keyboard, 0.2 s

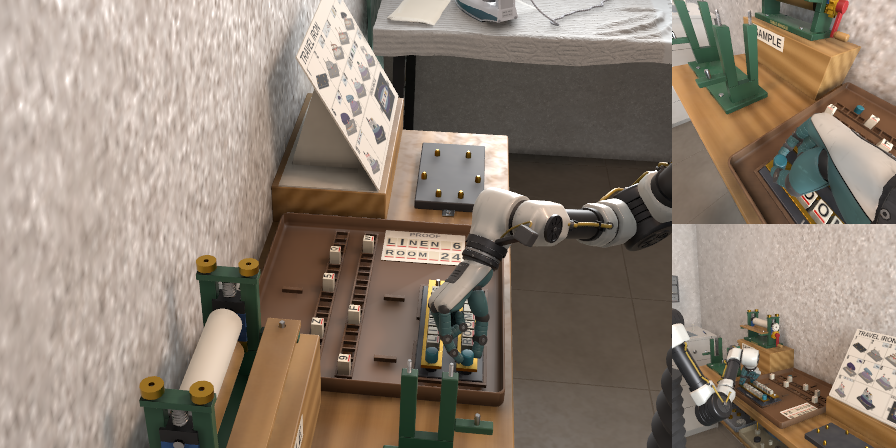R 193 964 1143, 18 88 -44, -93 0 -38, 7, tips 16 32 124, 15 61 125, 7 45 63, -10 43 56, -22 41 51. Base. Camera 1874, 0 54 84, 100 1 0

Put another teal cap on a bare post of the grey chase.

> x7 thumb 0 -5 2 index -1 5 2
